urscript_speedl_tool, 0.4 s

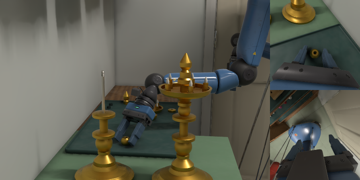R 495 388 1793, 0 100 0, 49 0 87, 94. L -31 424 1148, -46 70 -54, -77 0 64, 52. Base. Camera 1230, 0 22 98, 100 0 0

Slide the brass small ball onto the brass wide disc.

speedl(in_tool([0.000, 0.000, 0.000, 0.00, 0.00, 0.00]), a=5) # right
rq_move(0) # right
speedl(in_tool([0.000, 0.000, 0.000, 0.00, 0.00, 0.00]), a=5) # left
rq_move(201) # left
set_base([0.000, 0.000, 0.000])
